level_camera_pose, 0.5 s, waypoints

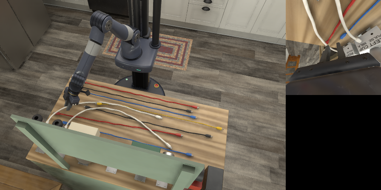R -471 1200 692, -47 84 -28, 52 1 -85, 24. Base. Camera 1288, -1 84 54, 100 1 0
R382800423453584472552501415024 B500500500

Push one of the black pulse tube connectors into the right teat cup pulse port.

R401803430445583504495501400024
